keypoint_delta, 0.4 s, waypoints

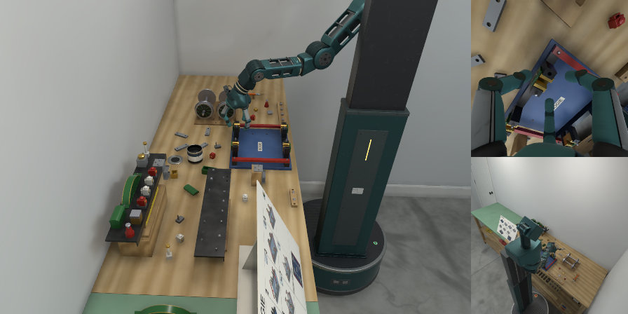R 25 776 1334, 7 99 9, 100 -7 4, 63, tips 0 -42 152, 33 19 152, -34 19 152. Base. Camera 854, 1 58 82, 100 -1 0

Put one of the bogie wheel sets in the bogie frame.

R500466500505499500496500499t500503500i500500500m499500499 B500500500
